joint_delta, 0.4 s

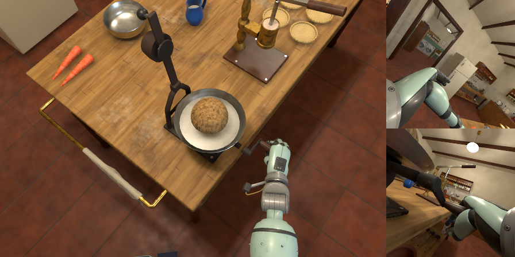R joints 2 51 6 75 35 -12 29, 586 -648 843, 63 -8 -77, 69 -41 60, 1, tips 14 37 124, 22 55 127, 4 50 125, -12 51 122. L joints 7 36 50 138 60 -78 78, 437 428 1197, 76 -61 -23, -64 -76 -10, 96, tips 15 12 123, 21 -106 124, 4 -106 125, -13 -107 122. Torso joints 392. Camera 253 -383 1785, 41 -2 -91, -11 -99 -3

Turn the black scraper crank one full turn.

R430430563558450487494499t500504501i500497499m500500500r500500500
